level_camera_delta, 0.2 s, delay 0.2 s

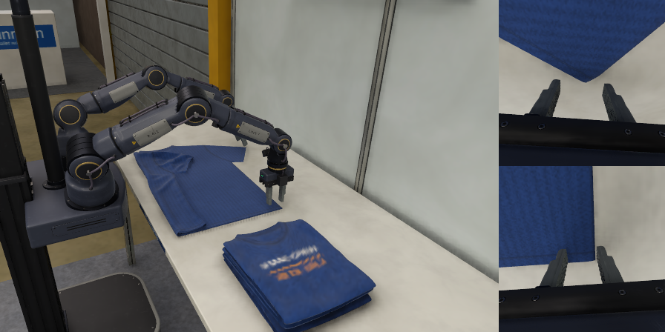R 110 701 1167, 0 100 0, 88 0 48, 40. L -17 686 1664, 33 93 18, -48 0 88, 58. Base. Camera 733, 1 44 90, 100 -3 0

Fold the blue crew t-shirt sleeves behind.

R500500500500500500500 L504508502501500498500
